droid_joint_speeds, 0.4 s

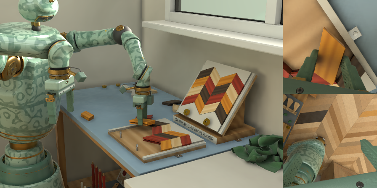R joints -3 115 21 118 142 -98 64, 417 -382 216, 0 0 -100, 0 -100 0, 110. L joints 116 7 -124 75 134 -74 76, 565 41 55, 0 -1 -100, 6 100 -1, 43. Torso joints 231. Base. Camera 983 -1420 628, -27 92 -29, 96 28 0

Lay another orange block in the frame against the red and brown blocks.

[0.00, 0.00, 0.00, 0.00, 0.00, 0.00, 0.00, 0.00, -0.03, -0.01, 0.00, -0.02, -0.02, 0.02, -0.01, 0.73, 0.000, 0.000, 0.000, 0.000]
